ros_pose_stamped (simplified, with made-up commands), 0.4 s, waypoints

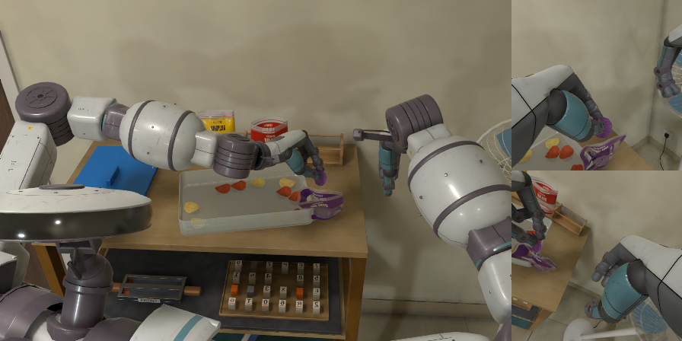R 740 -373 228, 0 0 -100, 98 20 0, 41, tips 22 28 154, 30 89 154, 6 88 154. L 763 -198 198, 31 -52 -79, -93 0 -37, 0, tips 22 -49 153, 25 -67 154, 9 -55 82. Camera -256 -485 947, 75 33 -58, 38 -93 -4
right_pose: {position: {x: 0.7398, y: -0.3727, z: 0.2280}, orientation: {x: -0.631, y: -0.776, z: -0.003, w: 0.000}}
right_gripper: {position: 0.0405}
right_thumb: {thumb_x: 0.0216, thumb_y: 0.0275, thumb_z: 0.1536}
right_index: {index_x: 0.0302, index_y: 0.0887, index_z: 0.1545}
right_middle: {middle_x: 0.0056, middle_y: 0.0883, middle_z: 0.1543}
left_pose: {position: {x: 0.7635, y: -0.1977, z: 0.1978}, orientation: {x: 0.633, y: -0.704, z: 0.316, w: 0.062}}
left_gripper: {position: 0.0000}
left_thumb: {thumb_x: 0.0223, thumb_y: -0.0485, thumb_z: 0.1527}
left_index: {index_x: 0.0251, index_y: -0.0666, index_z: 0.1544}
left_middle: {middle_x: 0.0089, middle_y: -0.0552, middle_z: 0.0819}

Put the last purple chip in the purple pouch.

right_pose: {position: {x: 0.7407, y: -0.3725, z: 0.2272}, orientation: {x: -0.631, y: -0.776, z: -0.002, w: 0.000}}
right_gripper: {position: 0.0402}
right_thumb: {thumb_x: 0.0217, thumb_y: 0.0276, thumb_z: 0.1536}
right_index: {index_x: 0.0298, index_y: 0.0887, index_z: 0.1545}
right_middle: {middle_x: 0.0057, middle_y: 0.0875, middle_z: 0.1540}
left_pose: {position: {x: 0.7480, y: -0.1981, z: 0.1910}, orientation: {x: 0.612, y: -0.664, z: 0.428, w: -0.033}}
left_thumb: {thumb_x: 0.0236, thumb_y: -0.0532, thumb_z: 0.1513}
left_index: {index_x: 0.0254, index_y: -0.0617, index_z: 0.1535}
left_middle: {middle_x: 0.0089, middle_y: -0.0547, middle_z: 0.0826}
